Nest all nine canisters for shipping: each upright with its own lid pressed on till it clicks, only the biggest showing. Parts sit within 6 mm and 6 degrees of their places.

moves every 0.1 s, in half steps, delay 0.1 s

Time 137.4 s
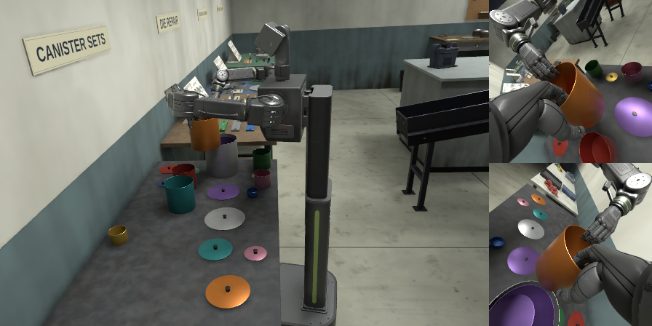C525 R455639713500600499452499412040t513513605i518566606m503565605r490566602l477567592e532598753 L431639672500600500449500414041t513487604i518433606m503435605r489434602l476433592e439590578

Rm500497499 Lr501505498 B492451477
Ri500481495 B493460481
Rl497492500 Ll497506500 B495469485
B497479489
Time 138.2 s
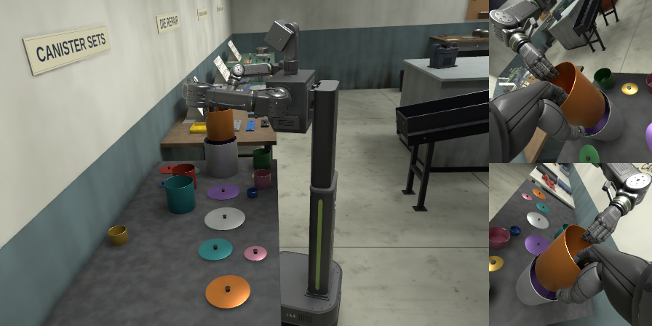C525 R471639740500600500445499416040t513513605i517566605m503565605r490566602l476567592e554598778 L445639701500600500443500418041t513487604i518434605m503435605r490434601l476433592e446590611

hold
Lm501504499
Rm501498500 Ll497506501
Rr500496499l498492500 Li500521495
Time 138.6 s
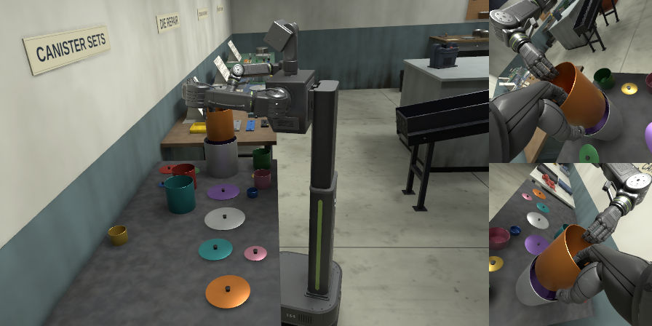C525 R471639740500600500445499416040t513513605i518567605m503566605r490566602l476567592e554598778 L445639701500600500443500418040t513487604i518434605m503435605r490434602l476433592e446590611

Ri500479495 Lr500504500
Rl497492500
Rl497492500 Li500522495
Rm500498500
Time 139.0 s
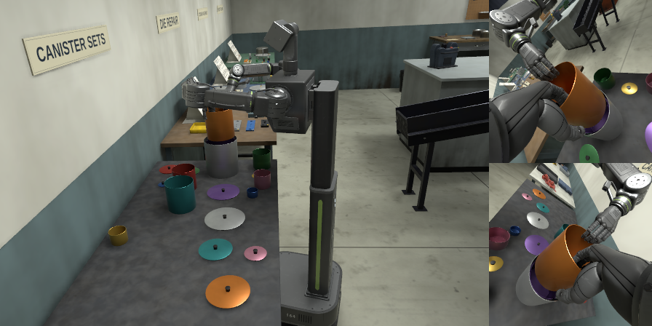C525 R471639740500600500445500416041t513513605i518567605m504566605r490566602l476567592e554598778 L445639701500600500443500418041t513487604i518434605m504435605r490434602l475433592e446590611

Ri499478495 Ll497506500
R502498498500500500500m499498500 L502498498500500500500
R501498496 L501498496r499504499
Li499522494l497505500
